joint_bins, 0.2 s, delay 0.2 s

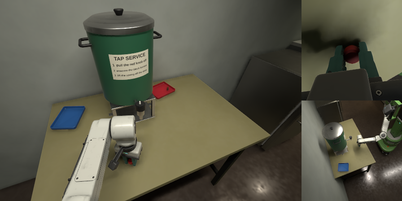R joints -62 61 89 77 -62 -85 18, 820 147 25, 0 0 -100, -56 -83 0, 25. Torso joints 453. Base. Head -20 40. Camera 522 166 604, 72 -26 -64, -34 -94 0

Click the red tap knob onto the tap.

127 139 120 139 119 115 122 44 129 128 128 128 128 128
